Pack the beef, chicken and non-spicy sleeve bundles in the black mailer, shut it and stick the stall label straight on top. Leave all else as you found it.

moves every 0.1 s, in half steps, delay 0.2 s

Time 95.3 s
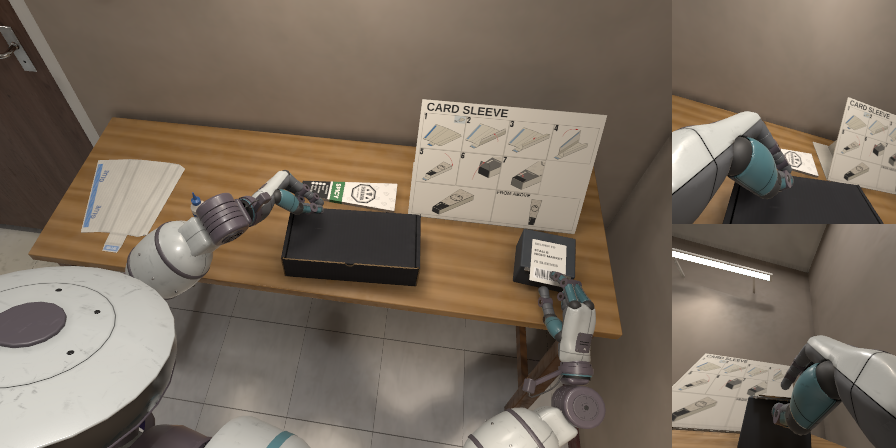C553 R609749391488523597531409526012t522535652i524580653m508554591e515779277 L482733438579562505506500400000t521454653i526438654m509446588e348764378

hold
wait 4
Lt500497499i500498501
hold
hold
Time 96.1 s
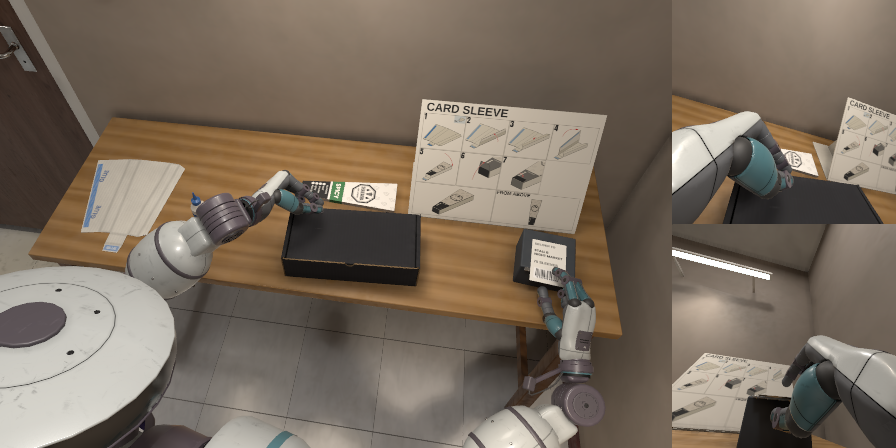C553 R609749392488523597531409526023t522528653i523588654m508554593e516779277 L481733438579562505506500400000t521454653i526438654m509446589e348764378

Lt500497499i500500499m500500499
Rt500500501 Lt500497499m500500498
Rt500504500i500497500
Lt500497499
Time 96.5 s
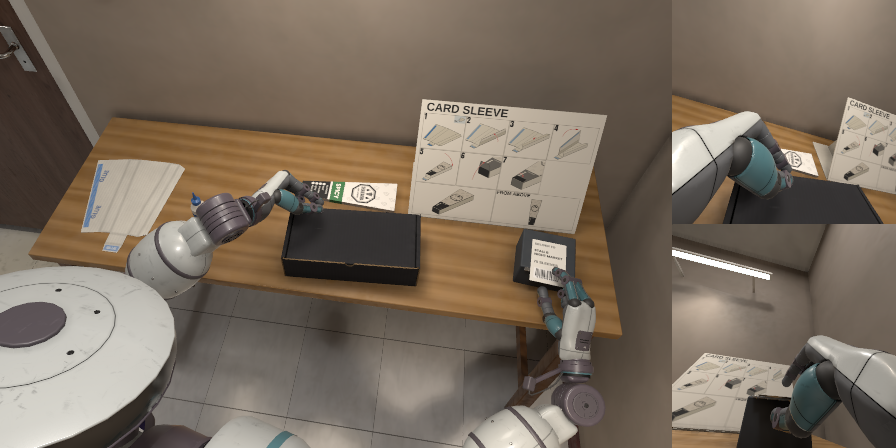C553 R609749392488523597531409526023t522528653i523588654m508554593e516779277 L481733438579562505506500400000t521453653i526437655m509446588e348764378

Rt500505500 Li500498500
Rt500504500i500497500
Rt500503500i500497500
Rt500504500
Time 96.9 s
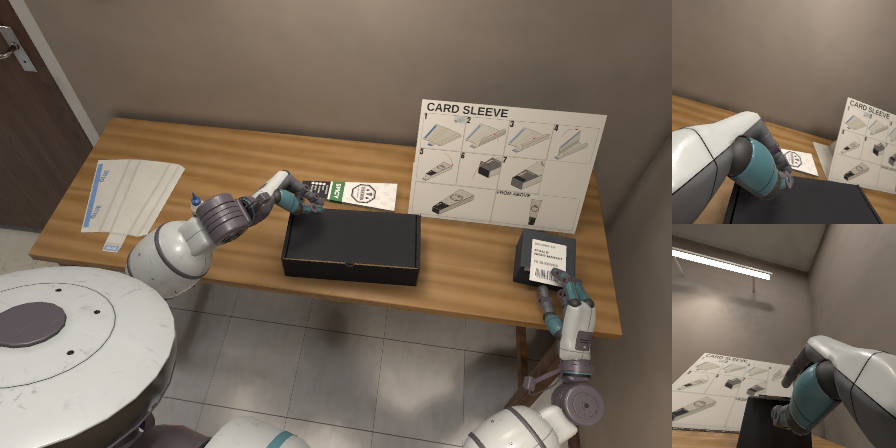C553 R609749392488523597531409526017t522532653i523585654m508554593e516779277 L481733438579562505506500400000t521454653i526438654m509446587e348764378

Ri500497500
Rt499504500i500497500 Lm500500499
Rt499504500i500497500
Rt500504500i501497500 Li500497500
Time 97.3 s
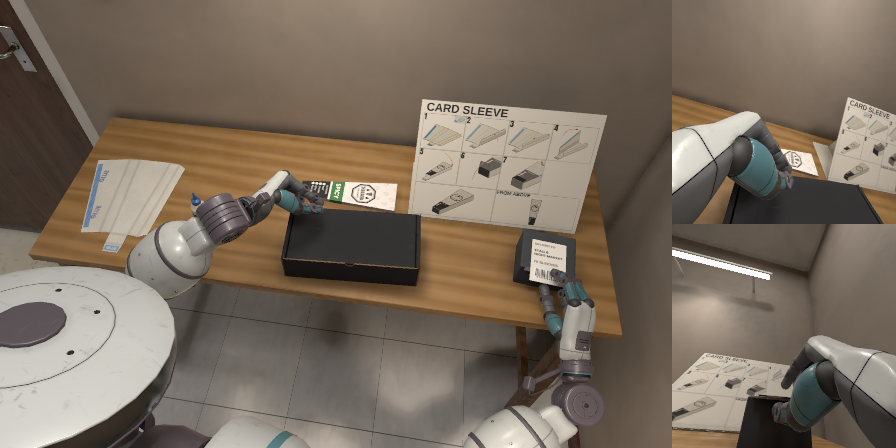C553 R609749392488523597531409526012t522536653i523582654m508554593e516779277 L481733438579562505506500400000t521454653i526438654m509446587e348764378

Rt500504500i500497500
Rt500504500i500497500
Rt500504500i500497500 Lt500497498
Rt500504500i500497500
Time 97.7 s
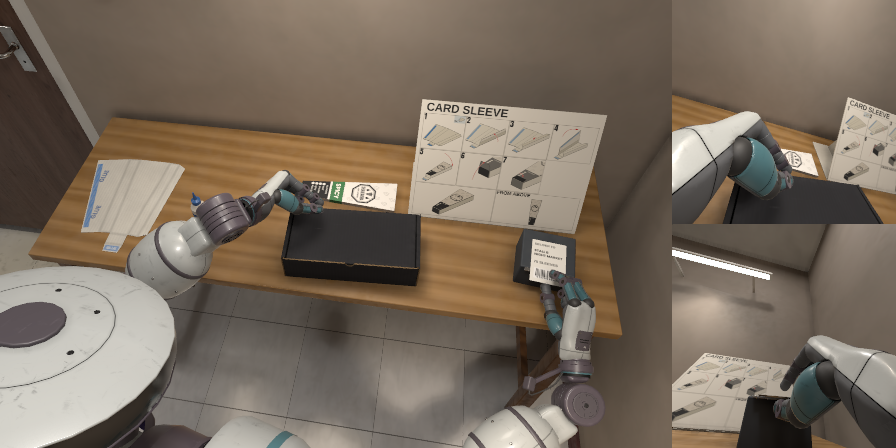C553 R609749392488523597531409526005t521541653i523579655m508554593e516779277 L481733438579562505506500400000t521454653i526438654m509446586e348764378

Rt500504500i500496500
Rt500504500 Lt500497499
Rt500504500i501496500
Rt500504500i501496500 Lm500500499
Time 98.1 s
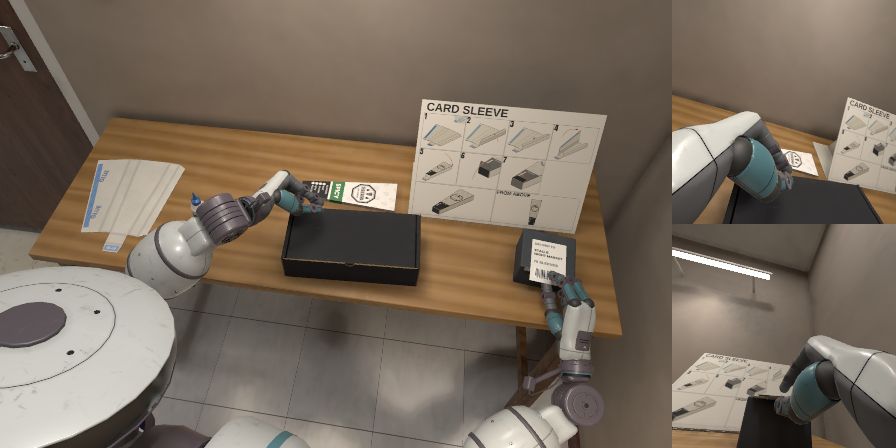C553 R609749392488523597531409526000t522546653i524575655m508554593e516779277 L481733438579562505506500400000t521455652i526438654m509446586e348764378

Rt500504500
Ri500496500
Ri500496500
Ri499500500
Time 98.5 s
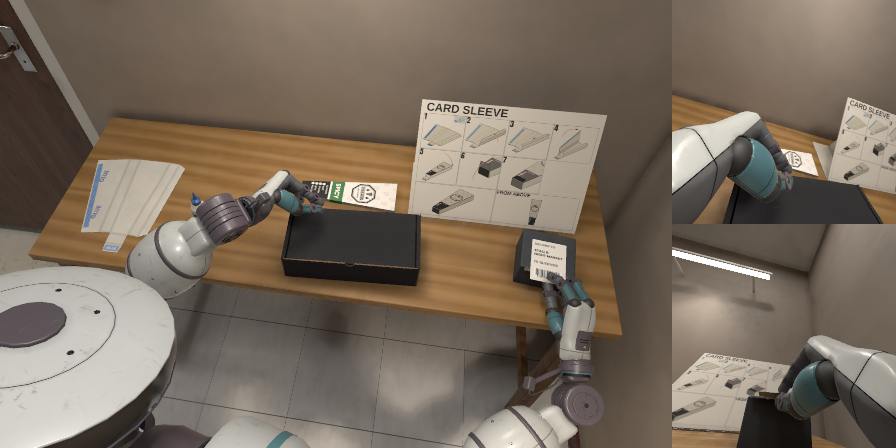C553 R609749392488523597531409526000t522550653i525571655m508554593e516779277 L481733438579562505506500400000t521455652i526438654m509446585e348764378

Rt500506498i500496498m500500498
Rt501511496i501492497m500499496
Rt501512496i502490496
Rm500500496
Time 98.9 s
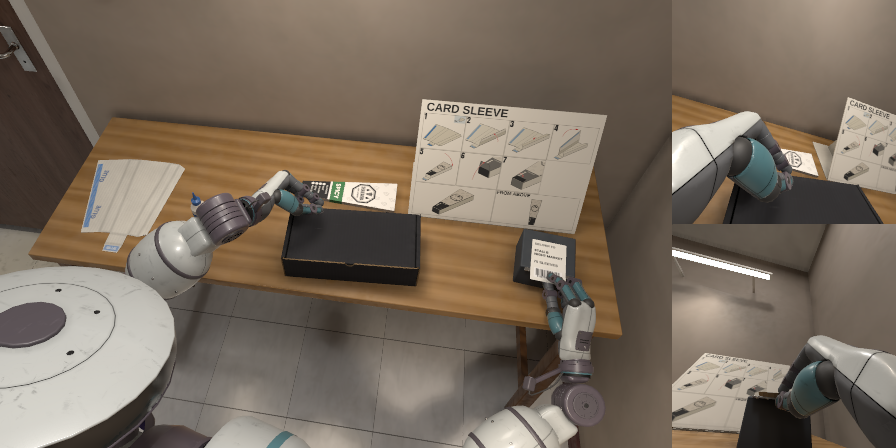C553 R609749392488523597531409526000t522551653i524569655m508554592e516779277 L481733438579562505506500400000t521455652i526438654m509446585e348764378

Rm501500496
R500498500m501500496
R498482496i501490497m500500496
R498462492t501509497m500500496
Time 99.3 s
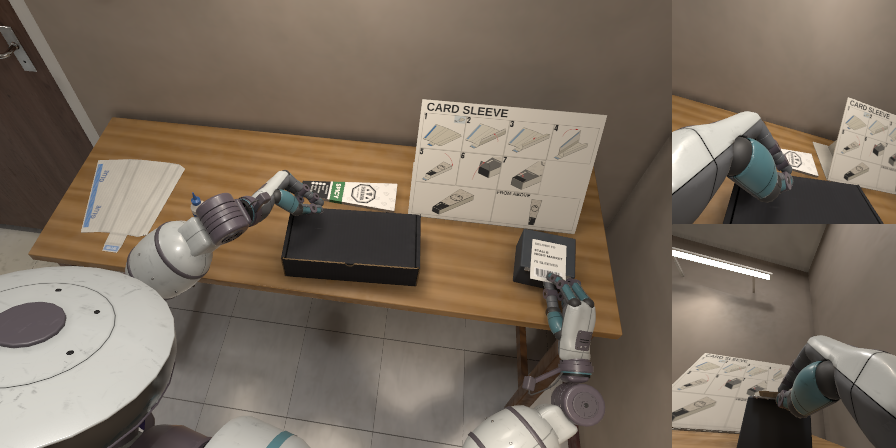C553 R609749392488523597531409526000t522553653i525569654m509554587e516779277 L481733438579562505506500400000t521455652i526438654m509446585e348764378

R496446486
R492440486m500500496
R484444491502500500500e507498478
R470450499502498500500
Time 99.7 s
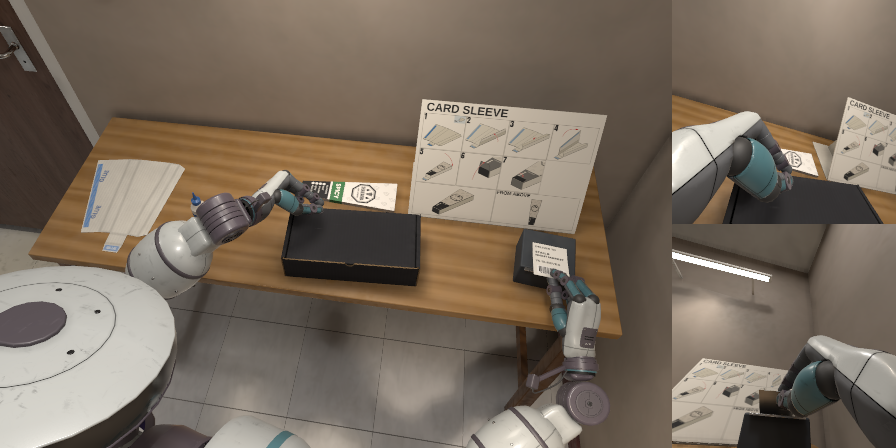C553 R609741390488524596531409526000t521553653i525569655m509554583e517778275 L482733438579561505506500400000t521455652i526438654m509446585e348764378

R444460512m500502498
R417466523500496500500
R399476529502494500500
R395480528502494500500
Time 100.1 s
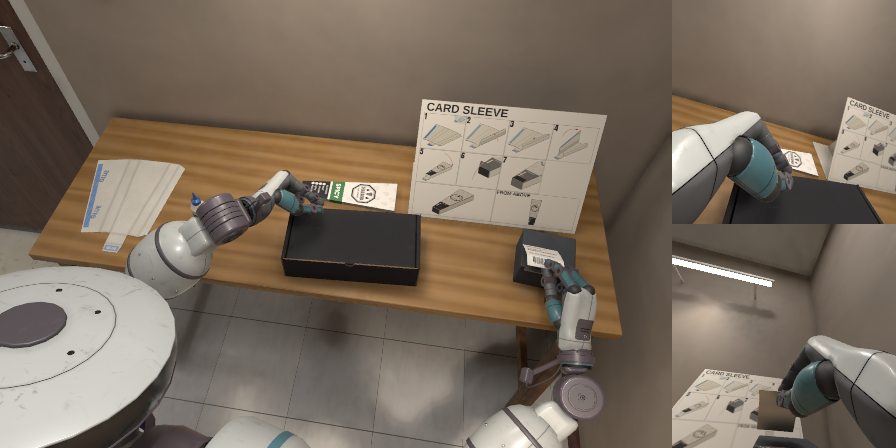C553 R600731390487523596531409526000t521553653i525569655m509555579e516779270 L482733438579562505506500400000t521455652i526438654m509446585e348764378

R393488530
R393492530500494500500
R393496530502494500500e463512475
R393498530502494500500e479506459
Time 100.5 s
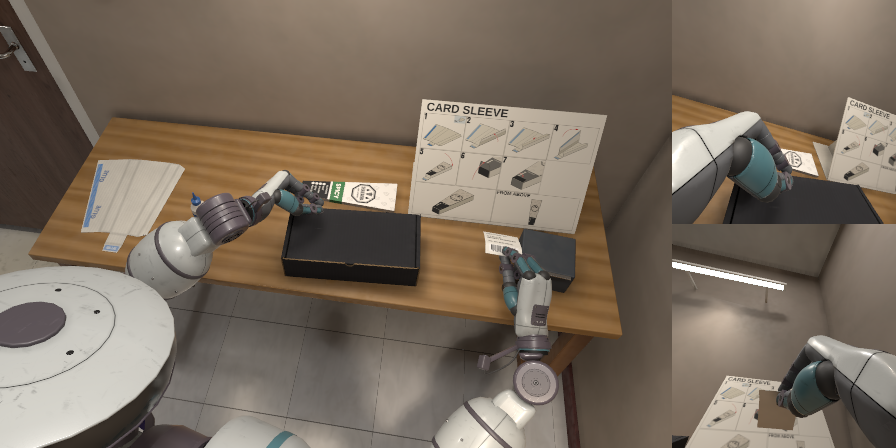C553 R578727396484523596531409527000t521553653i525569655m509556579e506783268 L482733438579562505506500400000t521455652i526438654m509446585e348764378

R391502530500494500500e475506467
R393502530500494500500e475506475
R393502532500494500500e485502471
R391502530500494500500e487500474
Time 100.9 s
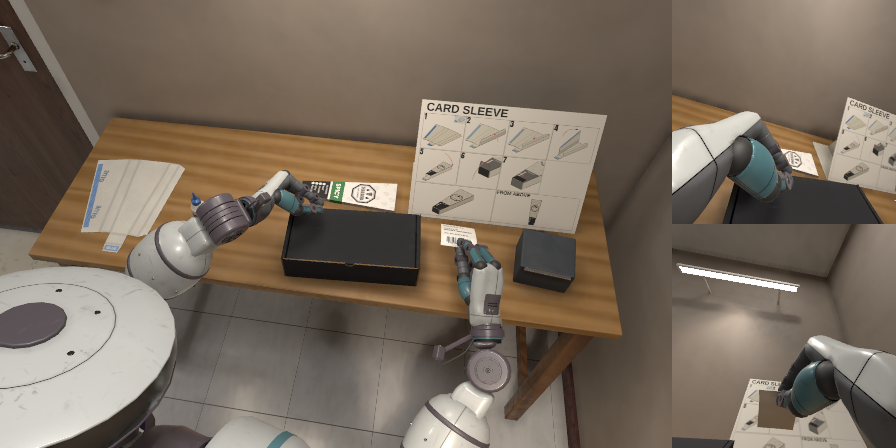C553 R555727402481523595529409528000t521553653i525569655m509556579e500785261 L482733438579562505506500400000t521455652i526438654m509446585e348764378

R393500530502494500500e476504489
R393500528502494500500e472506497 Lt500497499
R393500530500492500500e490502492
R393500530e506498486
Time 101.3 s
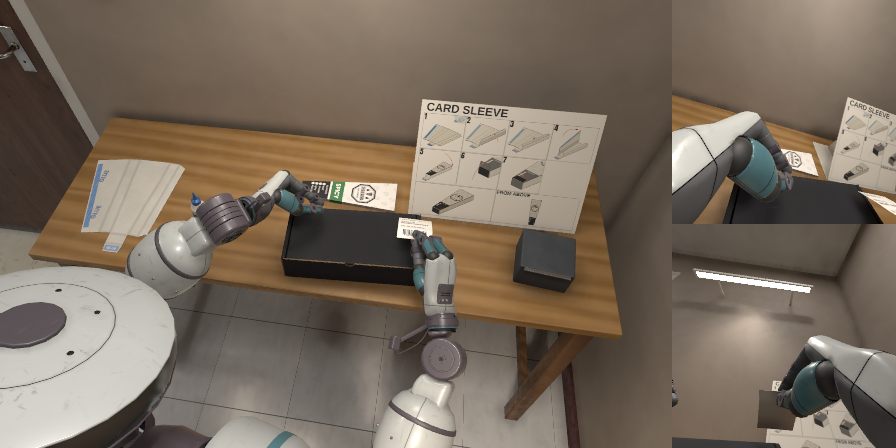C553 R533727408478523595529409529000t521553653i525569655m509556579e496785256 L482733438579562505506500400000t521455652i526438654m509446585e348764378

R399506529500494500500e496500494
R407508525e476506505
R427508520500494500500e474506509
R449506514e498500502
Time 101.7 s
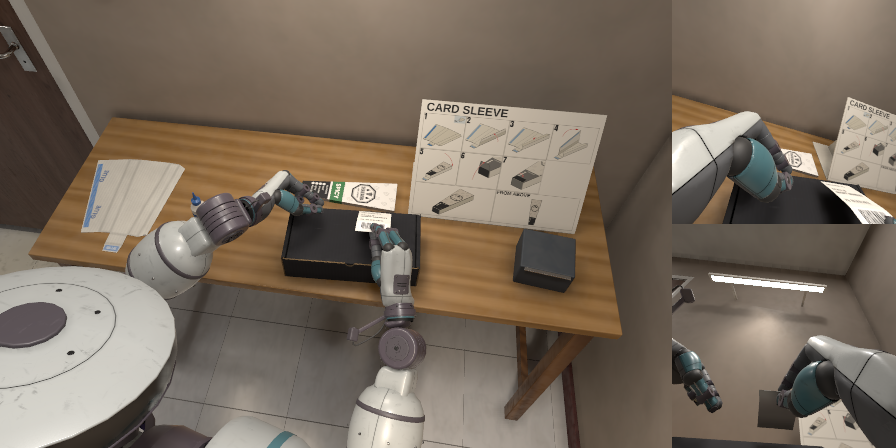C553 R511728414474523594527409530000t521553653i525569655m509556579e494786255 L482733438579562505506500400000t521455652i526438654m509446585e348764378

R476502507e514496496
R492502502e512498496
hold
hold
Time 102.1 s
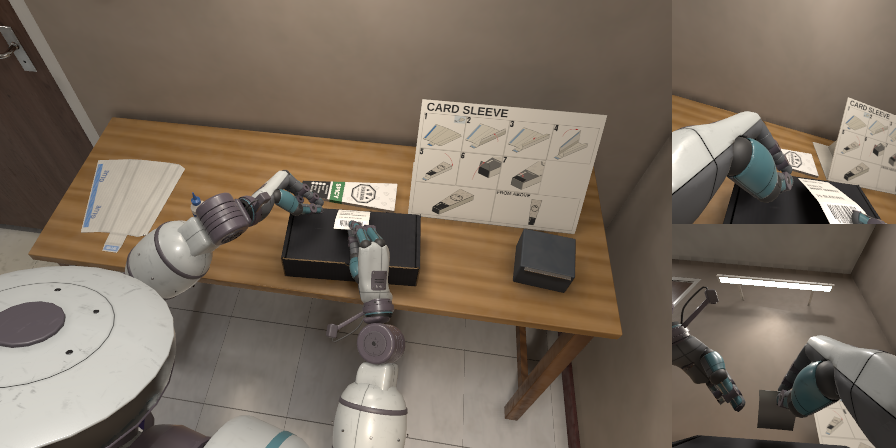C553 R502729416472523593527409531000t521553653i525569655m509556579e492786255 L481733438579562505506500400000t521455652i526438654m509446585e348764378

R500514500 L516502499
R500530498 L534504495
R502538498e482502489 L550508494
R502534496500498500500e486502490 L554508494
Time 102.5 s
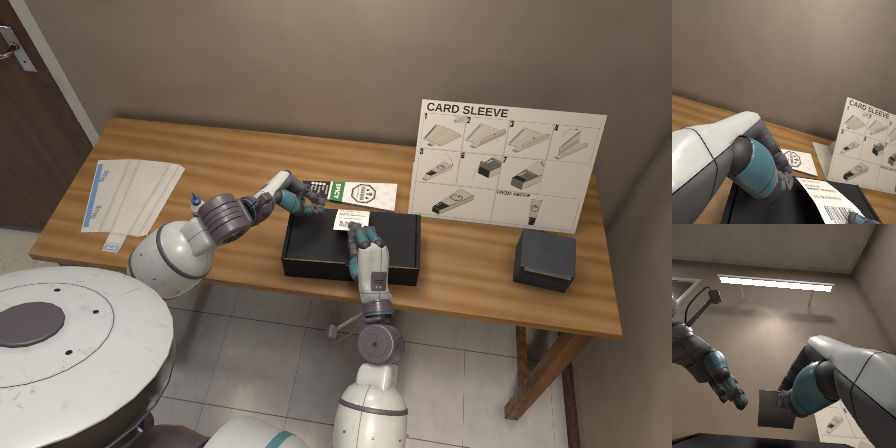C553 R501731416472523593526409531000t521553653i525569655m509556579e493786255 L483733437579561505506500400000t521455652i526438654m509446585e349764378

R500528494e490500490 L554510492
R498526492e486500488 L552510492500502500500
R498522492e486500488 L546514494
R498520492e490500488 L536518495
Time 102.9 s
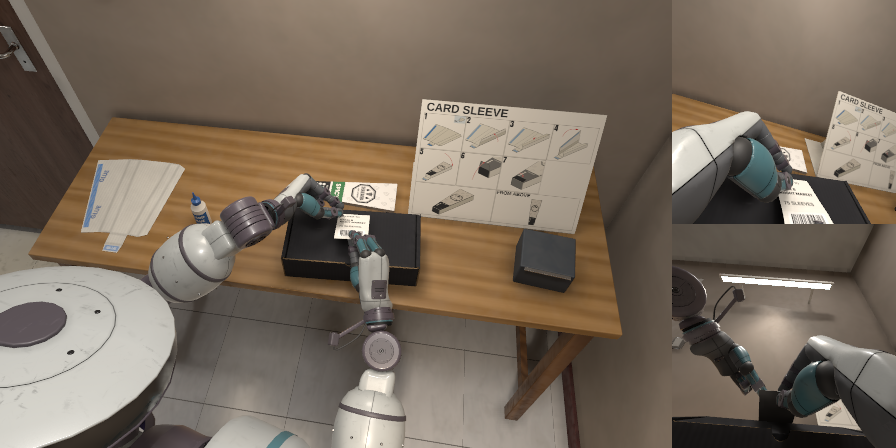C553 R502737415471523593526408530000t521553653i525569655m509556579e489786253 L495735436579562504506500400000t521455652i526438654m509446585e360766379

R500512494e496500492 L526522497
Re500500496 L518522497i500496500
L510524498
L504524500
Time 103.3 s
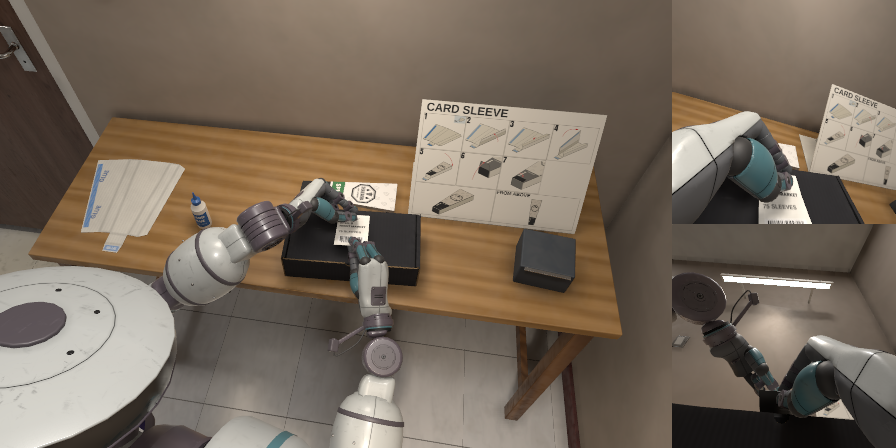C553 R501740414471523593526408530000t521553653i525569655m509556579e487786250 L502739435579562504505500400000t521455652i527438654m509446585e366767378

L500526500
L498524500
L498524500e490504494
L500526502t500486495i502508496e490504496
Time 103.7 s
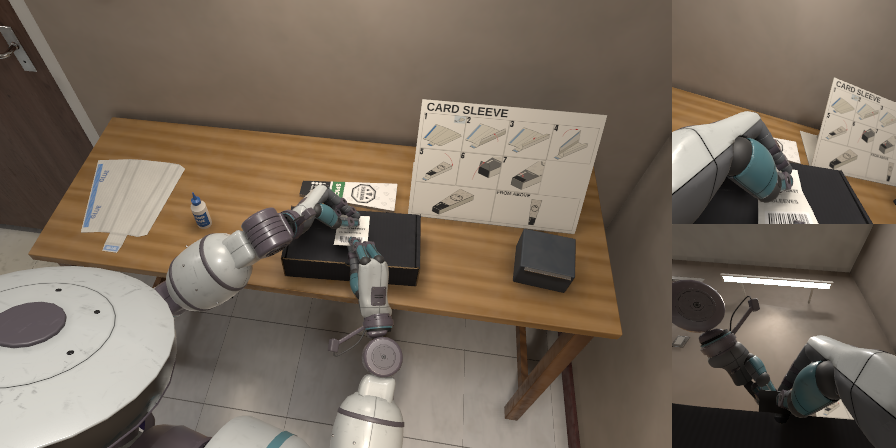C553 R501740414471523593526408530000t521553653i525569655m509556579e487786250 L503744435579562504505500400000t522455652i527438654m509446585e366768375

L502524502t500474488i505521488m500500499e494504496
L504522502t500467484i506527483m500499497
Lt500468484m500500496
Rt502509497i502489496 Li507527484
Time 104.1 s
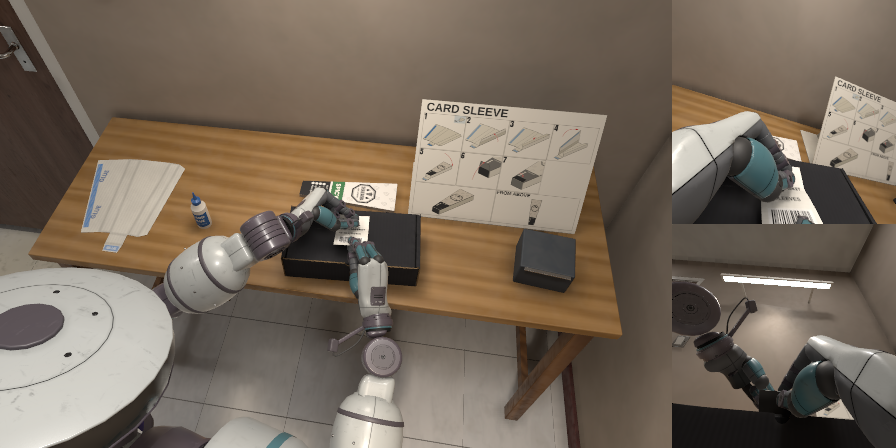C553 R501740414471523593526408530000t521553653i525569655m509556579e487786251 L502745435580561504505500400000t525453651i525439654m509445585e364769375

Lt500469486i507528485m500500497
Lt496506502i500494502m500500511
Rt501507498i501492497 Lt496503502i500495502
Rt500502499i500497499 Li500496502
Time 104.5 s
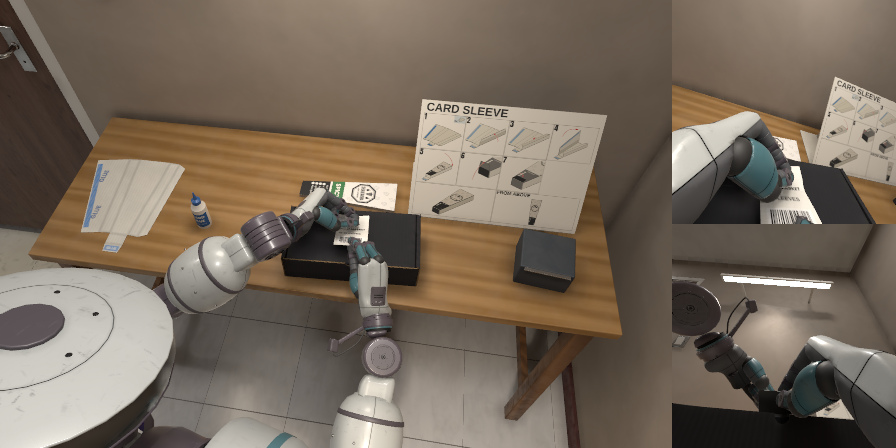C553 R501740414471523593526408530000t521553653i525569654m509556579e487786251 L502745435580560504505500400000t525451650i526438653m509445581e364769375

R502498502t500499500i500501500e516496495 Lt496502502
Re518496495 Li499499501
Rt501499500i500501500 Lt496501501
Ri500502500 Lt496500501
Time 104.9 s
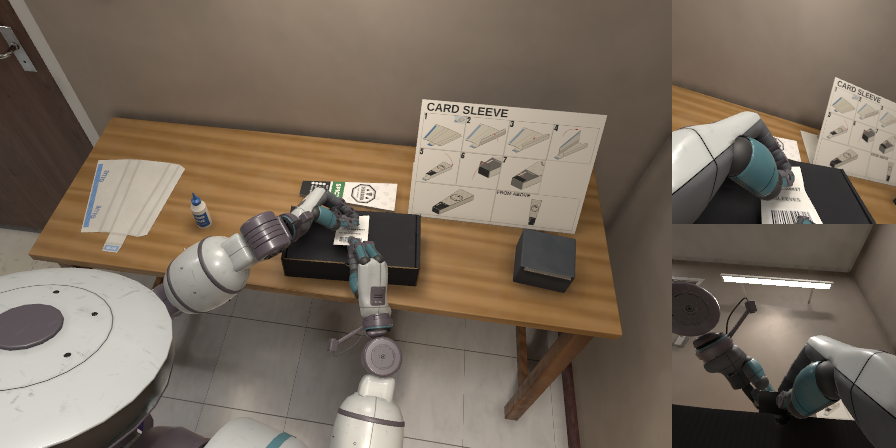C553 R501740414471523593526408530000t521552653i525569654m509556579e488786250 L502745435580560504505500400000t525452652i526435655m509445592e364769375

Rt500498500i499504500 Lt496499501
Rt501491500i499507500m500499503 Lt496498501i499500500
Rt501484499i499510500m500497505 Lt496497500
Rt501480499i498511500m500499509 Lt498488496i502514495m500500498
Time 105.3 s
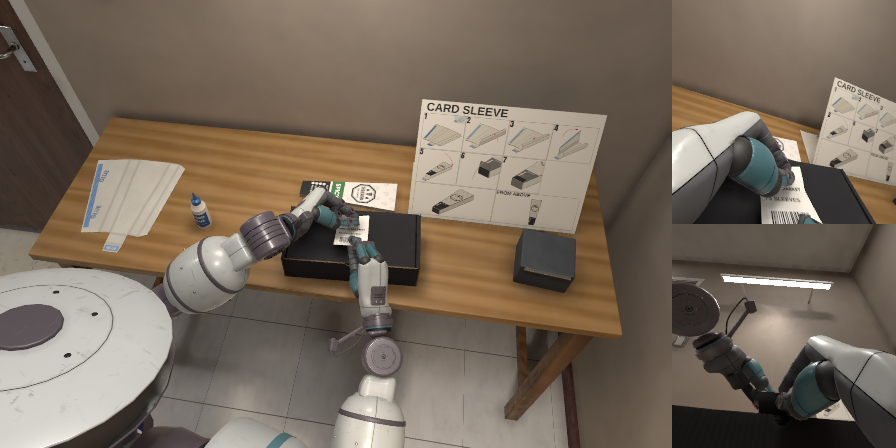C553 R501740414471523593526408530000t521550653i524572654m509556579e490786250 L502745435580560504505500400000t525451653i526435655m509445592e364769375

Rt502480499i499507500m500500505 Lt499475489i505527488m500501496
Rt502480500m500500503 Lt501466483i507535482
Rt502480501i500499500m500500503 Lt501465483i507535482m500500496
R498514498t502479502 Lm500500496
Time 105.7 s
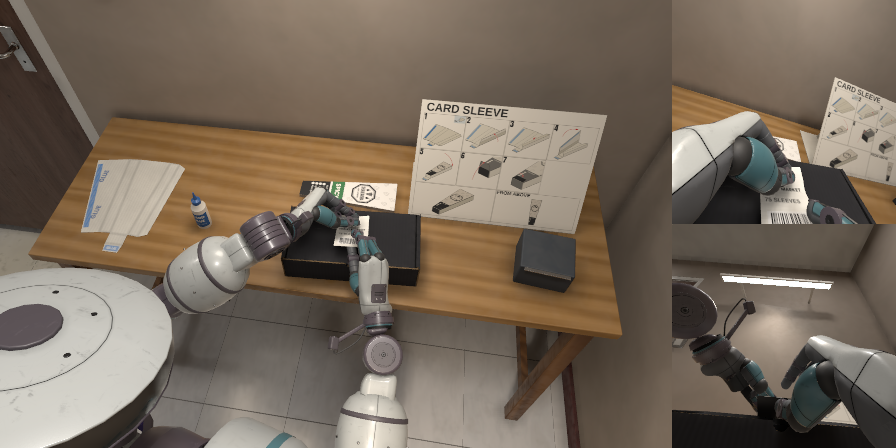C553 R501738414471523593526408531007t521541651i523583654m509554587e493785250 L502745435580560504505500400000t526450653i525436655m509446590e364769375

R498512500t502478502m500500503 Lm500500496
R498510502502500502500t501478502m500500503 Lt500468485i506532484m500500496
R498510502t501478502 Lt500471487i506530486m500500496
R498508504t501479503m500501503 Li506529486m500500496
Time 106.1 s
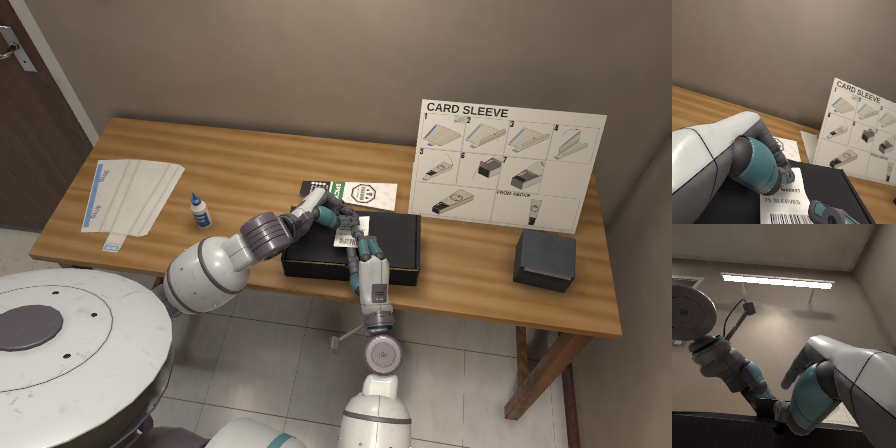C553 R502738414472524593526409532010t522537651i523582654m509554590e497784249 L502745435580560504505501400000t526450653i525437655m509446585e364769374

R498508504t501480503 Lt499478492i504521491m500499497
R500508504 Lt497485495i502514495m500499500
R502506504t498489501 Lt499476490i504523490m500500502
Rt497492501 Lt499479492i504520492m500500502
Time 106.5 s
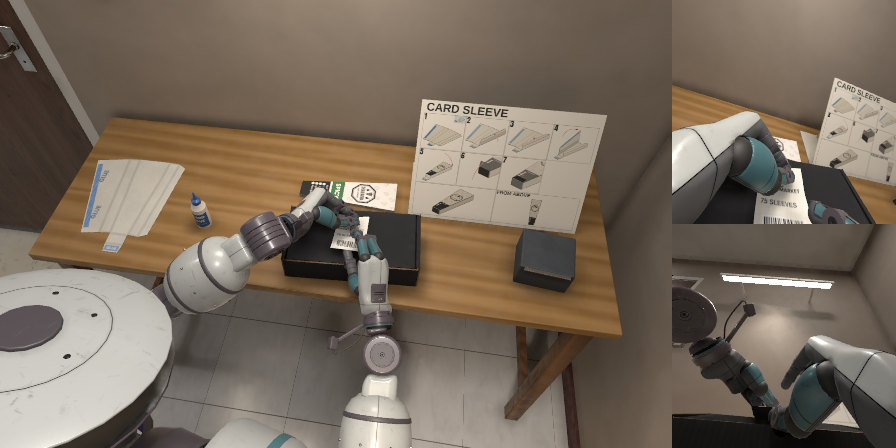C553 R501737413471524593526409531022t525526653i523582654m509554593e498784248 L502745435580560504505501400000t526450653i525437655m509445580e364769375

R500508506t496494501 Lt498480493i503519493
Rt496497501 Lt498478491i504521491
Rt496498500 Lt497490497i502509497m500500501
Rt496500500 Lt496495499i501503499m500500504
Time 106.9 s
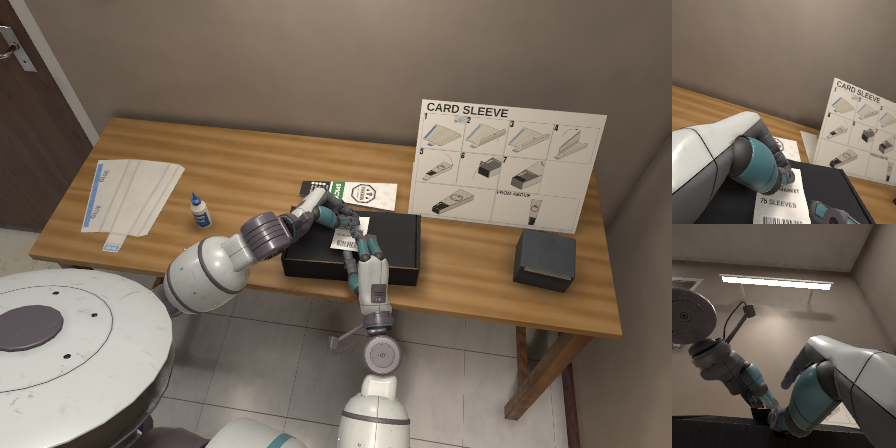C553 R501737413471523593526409531024t524525654i523582654m509554593e496784249 L502745435580560504505501400000t526450653i525436655m509445583e364769375

Rt496501500 Lt498476490i504523490m500500503
Rt496502500 Lt499469486i505531485m501500500
R504506504t496503500 Lt499467485i505532484m500500497
R502506498t496504499 Lt500466484i506535482m500500496
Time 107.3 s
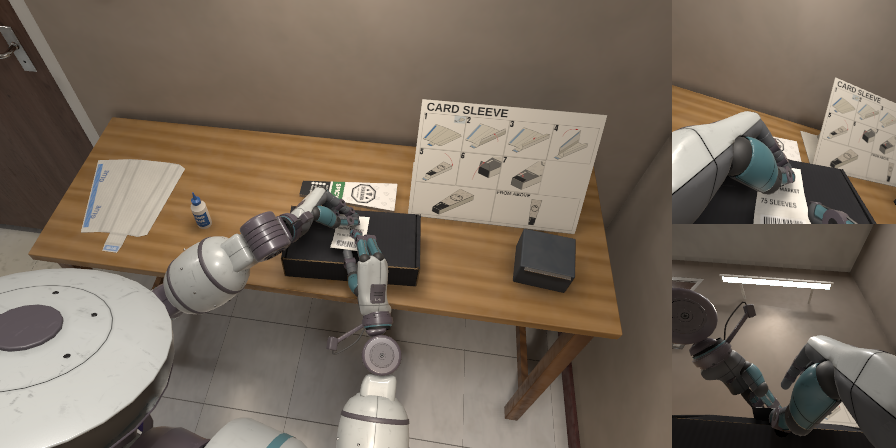C553 R501737413471523593527409531022t522527654i523582654m509554593e496785249 L502745435580560504505501400000t526450653i526435655m509445586e364769374

R502506488t496505499 Lt500467484i506534483m500500496
R501504480t496505499 Lt500468485i506533484m500499497
R501502476t498504499 Lt500468485i506531484
R497504474t501502499 Lt498480492i503519492
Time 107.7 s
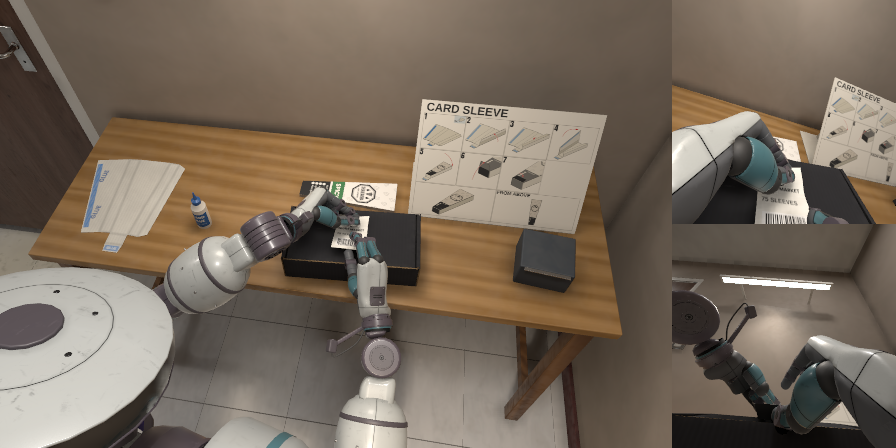C553 R501738412471523593527409531017t520531654i523582654m509554593e493785248 L502745435580560504505501400000t526449653i525436655m509445581e364769375

R497504474t503501500 Lt498482493i503517493m500501502
R497504472 Lt500466484i506533483
R499502474 Lt501464483i507535482m500500501
R499504484 Lm500499498
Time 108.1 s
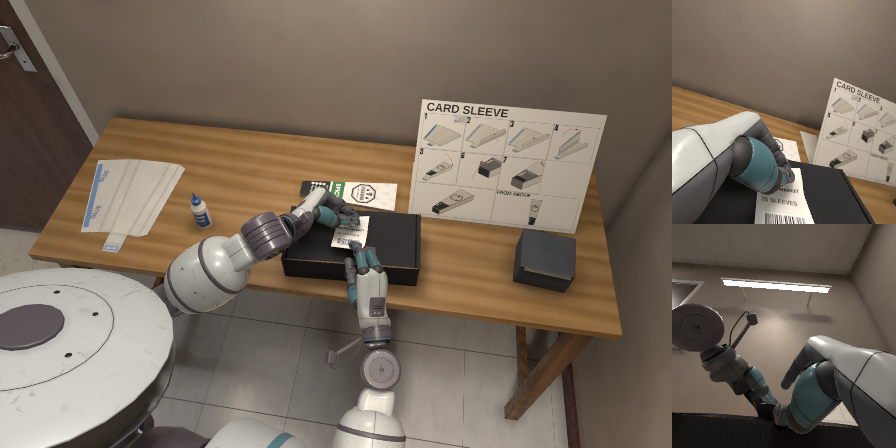C553 R500738406471523593527409530014t520534653i523582654m509554593e490785242 L502745435580560504505501400000t526450653i525436655m509445581e364769375

hold
Lt499469486i505530485
Lt499473488i505527487
R502504502 Lt499471487i505528486m500500501
Lt500466484i506533483
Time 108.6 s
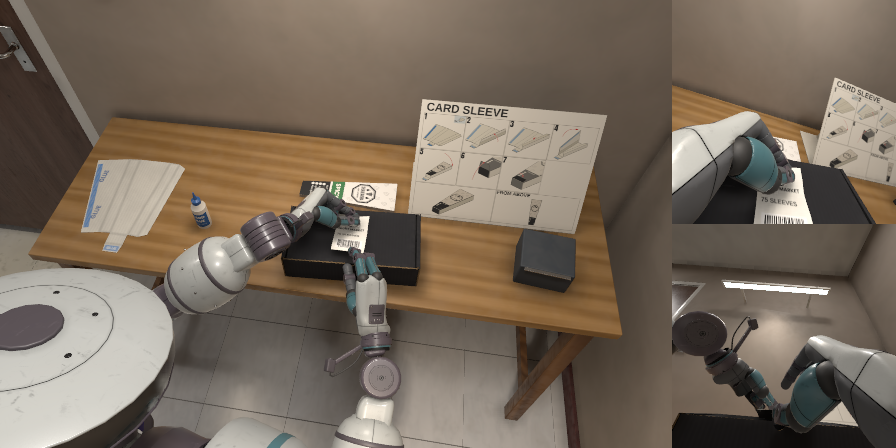C553 R500738402471523593527408530014t521534653i523582654m509554593e487784239 L502745435580560504505501400000t526450653i526436655m509444580e364769374

R510506498 Lt501464483i507535482m500501500
R524510493 Lm500500499
R534516489 L502520496t500466484i506533483
R536522491e492500498 L500520486t499473488i505526488
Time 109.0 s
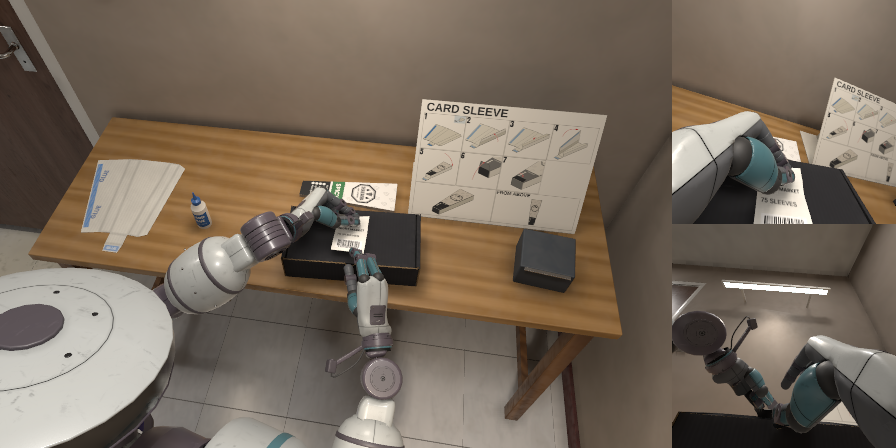C553 R501739402471523593526408530014t521534653i523582654m509554593e486784239 L502745435580560504505501400000t526449653i525436655m509445580e364769374

R532526497 L499518476t499475489i505525488m500500501
R528528501e510498498 L497518468t499472487i505530486
R518522503e518496497 L497518464t501467485i507535483
R510512502e514496496 L499518464t501466483i507536481m500500499
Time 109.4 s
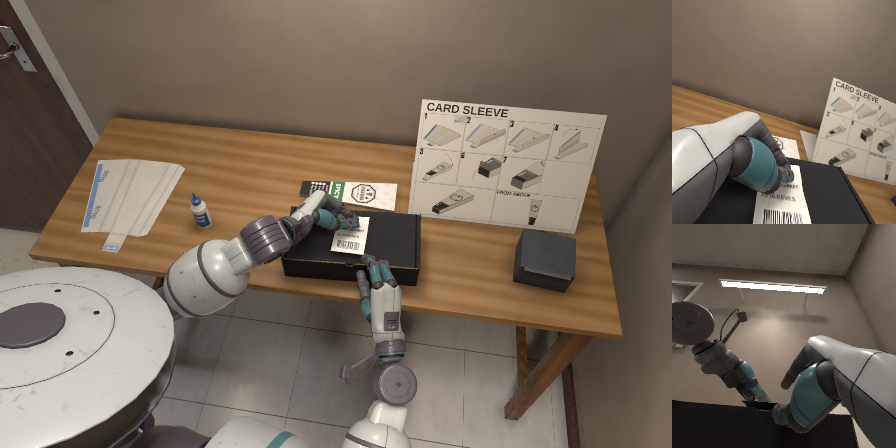C553 R508743400471522593527408530014t521534653i523582654m509554593e484785238 L502744432580560505505501400000t525448653i525435655m509444580e364770373

Re504500500 L499518462t500470486i506534484
L497518464t499479491i504525489m500500501
L497518464t500475489i505529487
L499518464t499477490i504527488
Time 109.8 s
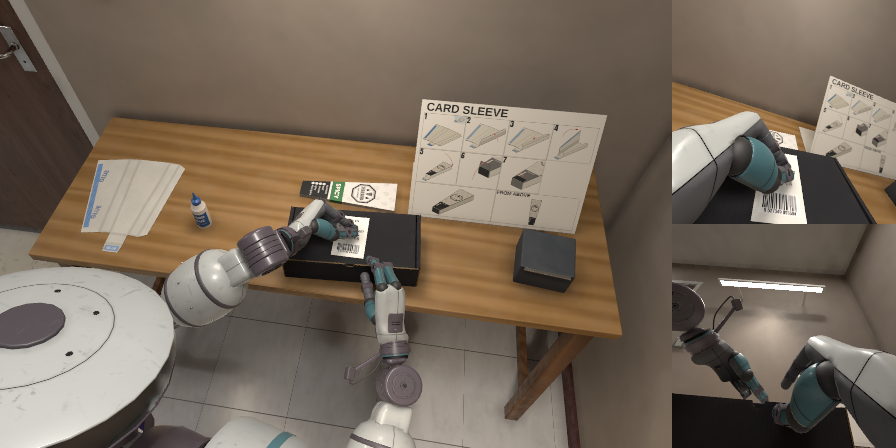C553 R509745400471522593527408530014t521534653i523582654m509554593e487784238 L501745425580560505505501400000t525447653i525434656m509444579e363772370

L499516462t500470486i506534483e495508484
L499516464m500500499e494506486
L501516474t501470485i506535482
Rt501500500 Lt501468485i507536482
